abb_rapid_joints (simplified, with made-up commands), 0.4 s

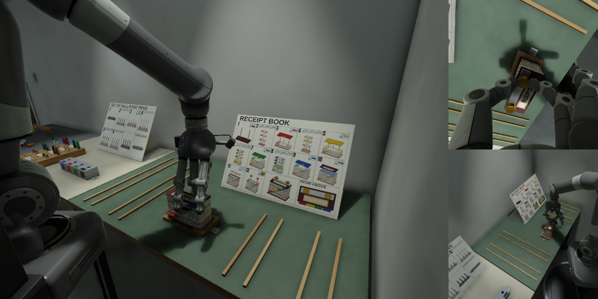R joints 41 2 -15 126 -17 61 117, 272 -320 125, -2 0 -100, -99 16 2, 19, tips 0 -22 175, 30 95 176, 0 20 177, -30 94 177. Torso joints 623. Base. Camera -286 -435 449, 93 7 -35, 7 -100 -3
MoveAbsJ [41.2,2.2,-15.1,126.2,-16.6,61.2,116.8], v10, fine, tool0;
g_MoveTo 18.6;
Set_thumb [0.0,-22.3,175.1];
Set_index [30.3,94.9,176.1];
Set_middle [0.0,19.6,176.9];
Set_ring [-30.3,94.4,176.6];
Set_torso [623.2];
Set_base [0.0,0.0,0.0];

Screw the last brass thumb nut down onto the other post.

MoveAbsJ [40.7,2.2,-15.7,126.0,-16.4,61.6,131.2], v10, fine, tool0;
g_MoveTo 21.2;
Set_thumb [0.0,-24.7,175.3];
Set_index [30.3,94.6,176.3];
Set_middle [0.0,21.9,177.1];
Set_ring [-30.3,95.2,176.4];
